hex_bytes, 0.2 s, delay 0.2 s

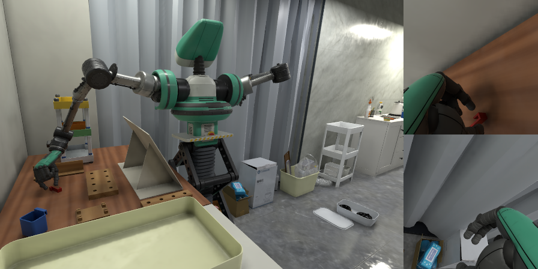R 300 183 1704, 0 100 1, -11 -1 99, 36, tips 15 21 124, 24 73 126, 6 73 126, -10 40 66, -21 39 60. L -607 453 828, 30 94 -17, 47 1 88, 12, tips 15 -28 125, 16 -66 126, 6 -44 74, -10 -40 66, -22 -39 59. Base. Camera 479, 1 25 97, 100 -4 0

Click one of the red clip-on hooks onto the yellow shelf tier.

800800800800800800A02800800800800800800800800800800800800800800800800800800800800800E008017E680B80181B800800800800800800800800800800800800800
